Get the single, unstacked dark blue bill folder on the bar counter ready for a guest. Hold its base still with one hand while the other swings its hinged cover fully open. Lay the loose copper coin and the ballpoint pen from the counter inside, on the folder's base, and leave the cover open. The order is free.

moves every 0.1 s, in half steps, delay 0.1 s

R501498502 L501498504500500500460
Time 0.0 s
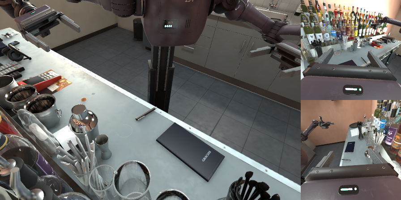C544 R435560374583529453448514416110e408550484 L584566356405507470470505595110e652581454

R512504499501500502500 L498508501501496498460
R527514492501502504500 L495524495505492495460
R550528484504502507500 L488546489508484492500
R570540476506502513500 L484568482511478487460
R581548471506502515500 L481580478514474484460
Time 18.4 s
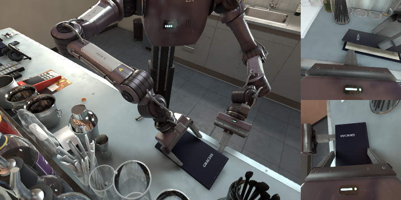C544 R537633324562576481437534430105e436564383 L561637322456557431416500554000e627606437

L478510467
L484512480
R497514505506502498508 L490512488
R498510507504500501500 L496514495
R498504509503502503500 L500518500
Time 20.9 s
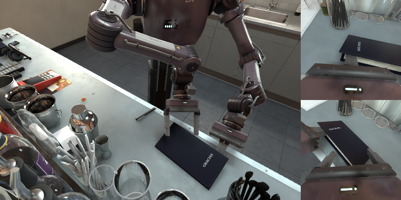C544 R529631337496566425402481488103e471544372 L557638315455555430416500554000e623606432

R464454481495532489500e525444508
R472460473497530482500e497470505
R471468463496526478500e463490502
R467480457495520474500
R464490454494516473500
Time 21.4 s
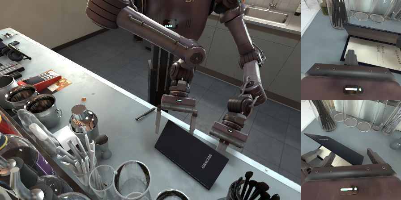C544 R520621328488564424401499515103e467536373 L557638315455555430416500554000e623606432

R464496454494514471500
R463506458492516471500
R466518462490516472500
R474526468487516470500
R481530478487516470500
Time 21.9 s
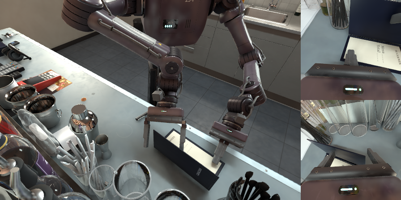C544 R511624316493560420408527528103e452540375 L557638315455555430416500554000e623606432

R487530489488516472500
R489528497489516476500
R490522503492516479500
R491514505493516481500
R490506509492514486500
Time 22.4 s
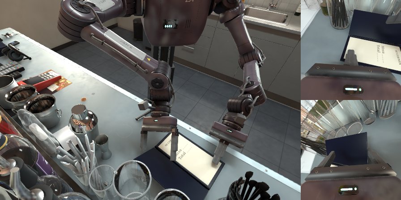C544 R508631315493554416422550538103e448547376 L557638315455555430416500554000e623606432

R489502512495512491500
R490498515496510495500
R492498517498506499500
R494498516500504500500
R496496514e502504499
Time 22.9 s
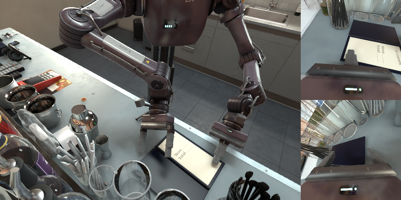C544 R505631319489552415428554543103e446553377 L557638315455555430416500554000e623606432

R497498511
hold
hold
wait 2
R506484507 L505506511
R511468516500500500460 L507492519503500497538
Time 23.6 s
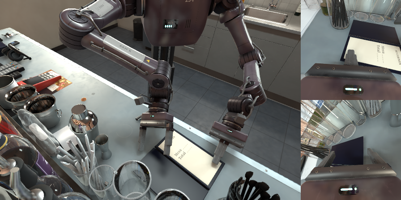C544 R505631320488552415428554543103e446553377 L557638315455556430416500554000e623606432

R509456524501498502460 L502474529503500497500
R499450534499494504460 L491460540503502497500
R472464539500488508460 L464470558503508497500e503502510
R443486541504480513460 L443484570505510496500e492510508
R430502540506478513471 L434494568507510494500
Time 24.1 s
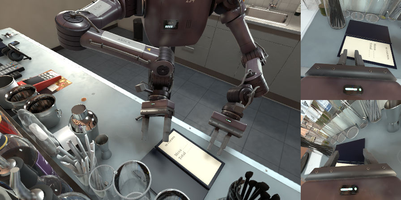C544 R502621327492552415422550538064e435549381 L553632326454559434418500557037e626606436

R432506538505480511500 L438498559505508495500
R440508531505480511500e428434570 L446498553505508496500
R454506528505482511500e433466573 L459498547505508496500
R461504525503484510500e424518584 L465498539503506497500
R461504525502486508500e421554595 L465500539502506499500
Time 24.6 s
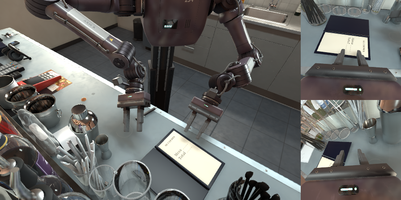C544 R486622336502556417412540525041e413539402 L538631340452564440422501563038e623608436

R455504525502486508500e428562607 L461498540503506497500
R447506534503482510500e437564630 L454496550505506496500
R437508541503478512500e450566655 L443496562505508496500
R434508552502476514500e471556668 L437498570505510495500
R426508560502476516500e494524662 L430496576505512495500
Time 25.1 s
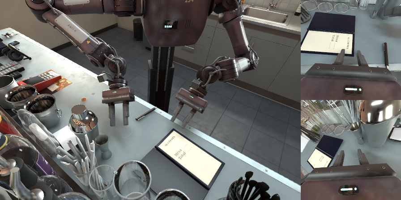C544 R471624344511559420406532511041e398556442 L524631354451568446427501568038e617611435

R423510565505476517500e507486642 L429498578507512494500
R428508568504476515500e520468623 L428498576507512494500
R431510571506476515500e530468614 L437498565507510496500
R434510575506476515500 L454496550505508496500
R437508578504478513500 L474498532
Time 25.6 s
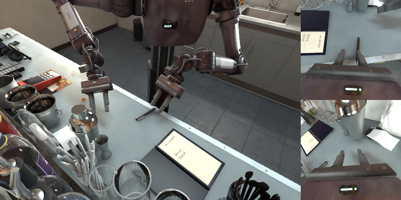C544 R451627363519565426402517489041e404549477 L505630373449573455434500575038e604616432

R440508581504478513500e545454579
R440508581506478513500e540440553
R439508579505480511500e530416517
R437510580503478512500e522400490
R437510580504478513500e517402470
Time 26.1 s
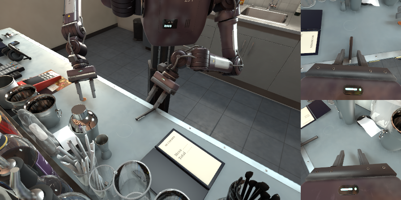C544 R433629385526570434405506470041e414528488 L503630376449574456435500576038e603616432

R445508570503482512500e511422464
R461506553502486508500e505448465
R478502533502492506500e502472477
R494500514 L501498504
hold
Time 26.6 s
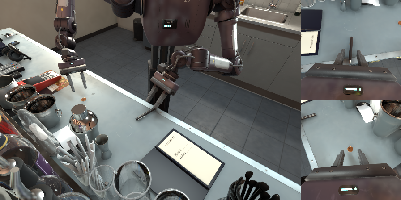C544 R421631399529574439410499457041e416515482 L503630375449574456435500576038e603616432

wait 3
L502498501
R502498501
L505500503
L503500503
hold
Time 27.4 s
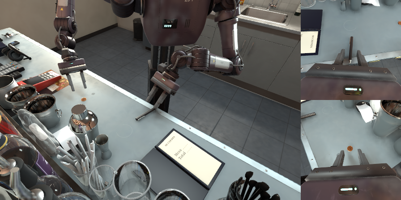C544 R421631399528574439410499457041e416515482 L503631376449574456435500576038e604616432

hold
L495506495
L487516489
R502498501 L479524483
L474530480
L478530481
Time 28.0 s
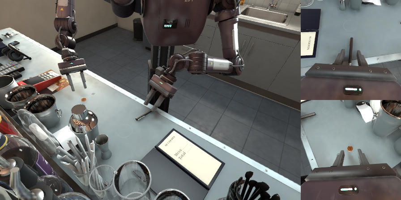C544 R422631398528574439410499457041e416515482 L499635372449574456435500576038e603614429

L487526489
L495516495
L499510498
hold
L501506502500500500469
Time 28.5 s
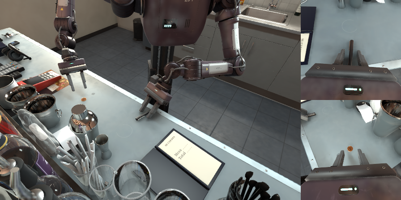C544 R422631399528574439410499457041e416515482 L496640370449574456435500576038e603613428

hold
hold
hold
hold
hold
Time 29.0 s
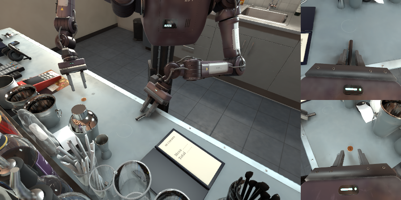C544 R421631399528574439410499457041e416515482 L496640370448574456435500576012e603613428

hold
hold
hold
hold
L506502498
L506494500e491506505
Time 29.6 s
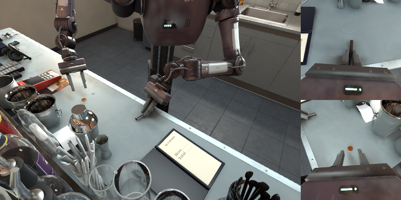C544 R422631399528574439410499457041e416515482 L496640370448574456435500576011e603613428

L509480504
L509462510
L509462510
L507470509
L505482505
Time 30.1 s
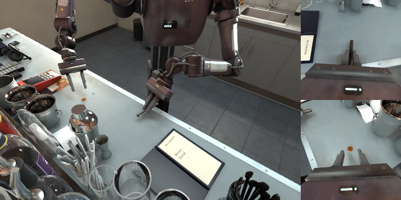C544 R422631399528574439410499457041e416515482 L498633371449574456435500576011e600615429

hold
hold
hold
hold
L510498491500508500500
L522496475500518500500
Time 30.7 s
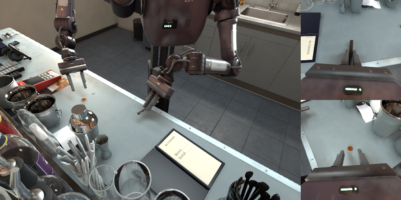C544 R422631399528574439410499457041e416515482 L498632371449574456436500577011e600615428

L536496459500528500500
L546498448500536500500
L551496444500538500500e518468460
L551494444500538500500e519456451
L549494445500538500500e531438439
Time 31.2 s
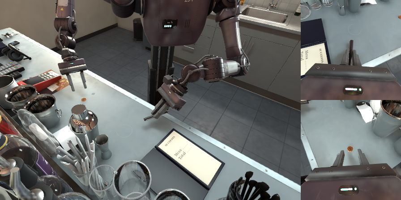C544 R422631398528574439410499457041e416515482 L509631358438574474461500592011e606607419

L549494445500538500500e532424435
L551494444500538500500e521418436
L551494446500538500500e509412435
L553496446500538500500e492406436
L549496447500536500500e470404438
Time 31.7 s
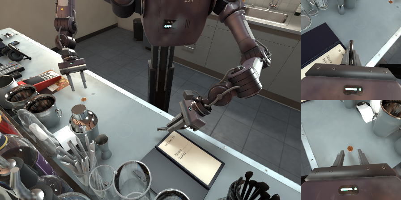C544 R422631398528574439410499457041e416515482 L523630342433574498497500600011e610584401

L540494458500530500500e456414448
L533496470500522500500e451430458
L527500478502520499500e434432465
L525500478500518500500e420430466
L521500478500514500500e415438478
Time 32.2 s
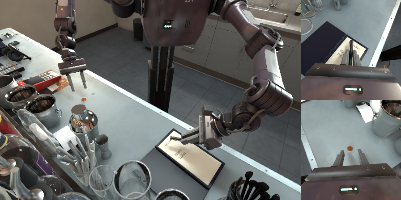C544 R422631398528574439410499457041e416515482 L532630331434574516522499597011e595563390

L523496479498510501500e421460487
L523494479498510501500e436480495
R503498503 L522494483498512501500e450494500
L521496488500512500500e467506501
L520500488500512500500
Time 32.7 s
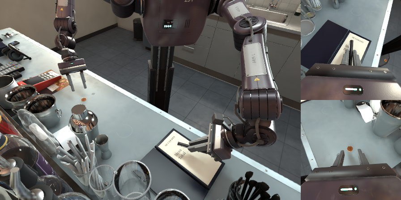C544 R421631399528574439410499457041e416515482 L537629324436574522533501594011e580557388

L518514489500514500500
L516528489500512500500
L510538497500508500500
L501540504
L498530507
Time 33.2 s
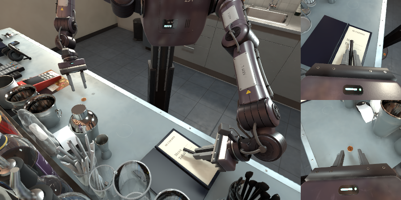C544 R422631398528574439410499457041e416515482 L541636321440574529543499590011e578568390

L500518506498500501516
hold
hold
hold
hold
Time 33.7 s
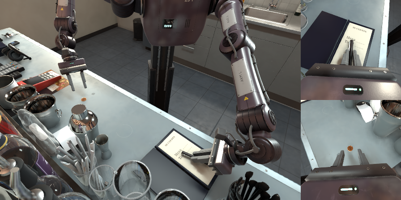C544 R421631399528574439410499457041e416515482 L540638321439574529543500590025e578570391

hold
hold
hold
L499504504499500496500
L496504501498500494500e502498499
L493504498496500493500
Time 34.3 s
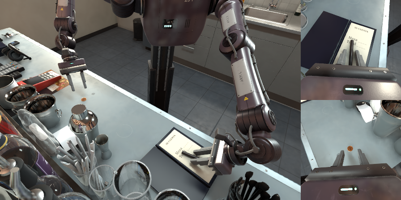C544 R422631399528574439410499457041e416515482 L540639320441575529543500590027e578570391

L495504497496500493500
hold
L499504504
hold
hold
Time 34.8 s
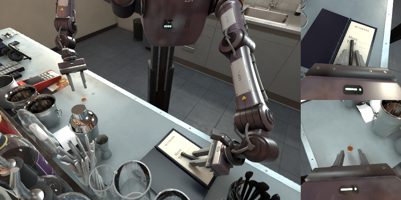C544 R422631399528574439410499457041e416515482 L539639319444578527544500590027e577569391

R507506494 L500496506e509480495
R512516484 L502486506e516464491
R516526475 L507466504e526448489
R517530472500500500500 L512452507500498500540e535432486
R515528479 L518448512499492502540e554424493
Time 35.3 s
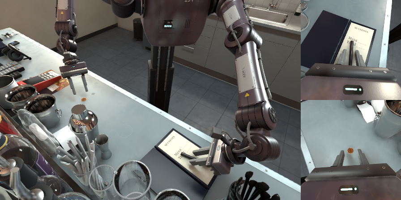C544 R424636394529574439410500457041e411521478 L540634319444578527543500590027e584557388

R511522487 L523452516499484502540e563430501
R509516493 L529464521501476504540e581442508
R505510496500500500473 L530476525501468504540e597458518
R504508499 L529482523500464506536e600474530
L526482520500464506500e597486535
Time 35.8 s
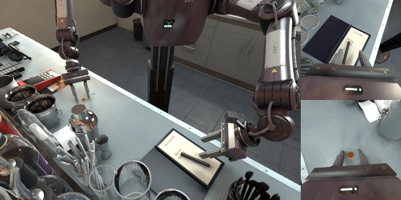C544 R426640391529574439410500457041e408525475 L546624324437576513522502597065e609542393

L526482520500464506500
L528482519500464506500
R498500501 L528482519500464506500
R497492505 L529480521499464504500
R496474509 L531480522499462504500
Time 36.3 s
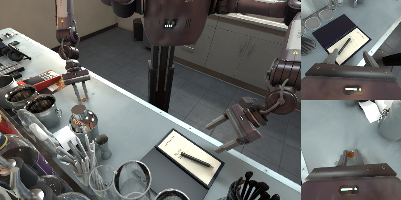C544 R426640391529574439410500457023e408524475 L554620328432572489487503599080e632542406

R497460513 L531480522500464506500
R500464515 L534480524500464506500
R501476510 L536482523500464506500
R499488504 L533482520500464506500
L530484519500464506500
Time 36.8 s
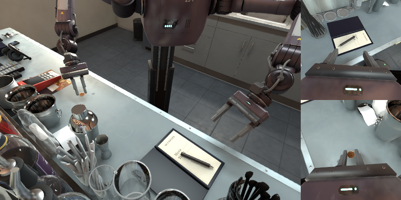C544 R425632393529574439410500457023e413518479 L563614334436569465453501588080e646544422

L525486516499472504500
L518490514499480502500
L510496507
L505500503500496500500
L501500502
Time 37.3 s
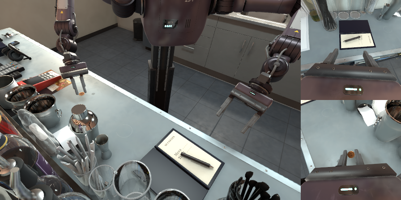C544 R425632393529574439410500457023e413518479 L568612337443567453437501577080e650545429

hold
R504498499
R518498489
R538496473
R559496450
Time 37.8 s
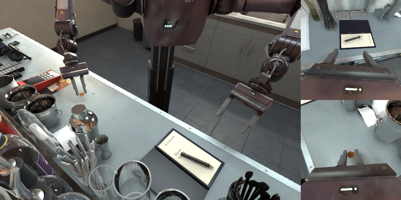C544 R427632391529574439410500457023e411519478 L568612337443567452436500577080e650545429

R573496436e467538466
R582496431e463548456
R583494433e462548446
R583494433e463554429
R582494431e465560420
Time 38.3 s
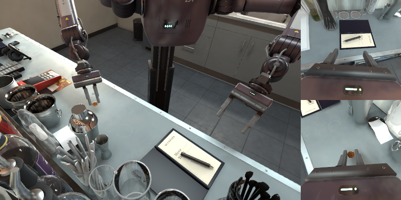C544 R448632372529574439410500457023e402532464 L568612336443567453436500577080e650545429

R583494433
R584494437
R588494442
R591494447
R593494453
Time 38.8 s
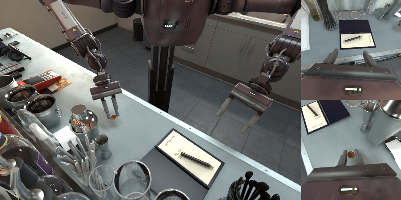C544 R472631354529574440410500457023e398549438 L568612336443567453436500577080e650545429

R594494457
R597494462
R601494467
R604494471e562544389
R604494473
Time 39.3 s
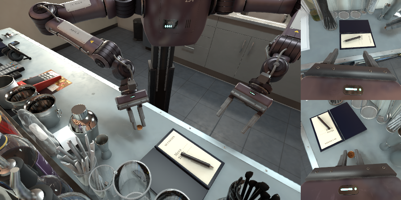C544 R499630343529574440410500457023e409563408 L568612337443567452436500577080e651545429

R605494475
R599498476
R576514481
R550528486
R523538493
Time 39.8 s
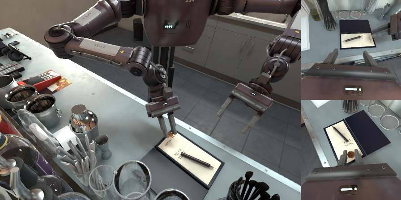C544 R524631335528574440410500457023e428572390 L568612336443567453436500577080e651545429

R506538498
R498526501
R497516503500500500511
hold
R501500502
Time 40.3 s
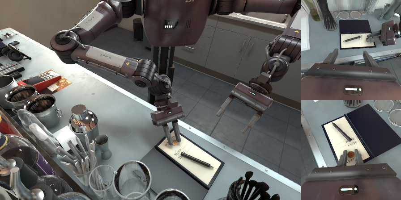C544 R525639335528574439410500457023e429574390 L568612337443567452436500577080e651545429

hold
hold
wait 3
R496498501
hold
hold
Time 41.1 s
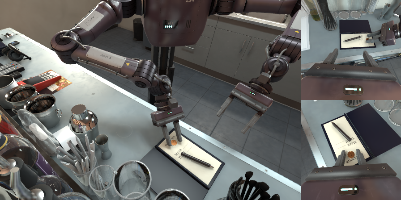C544 R525639334528574440410500457034e429574390 L568612337443567452436500577080e651545429

hold
R498484507
R495468512500500500540
R491448519498500499540
R487432527495500497540
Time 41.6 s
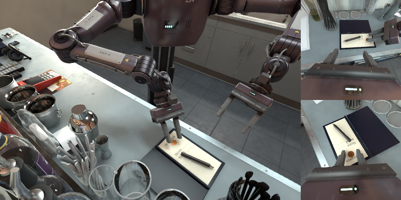C544 R524633337529574439410500457034e427572391 L568612337443567453436500577080e651545429

R482418538491500496540e477468508
R479414543488500495536
R482428540491500496500
R486448531493500496500
R492474517
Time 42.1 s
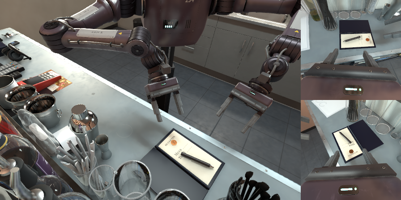C544 R520613346532567433410500457074e421565394 L568612337443567452436500577080e651545429

R497492505
hold
hold
hold
hold
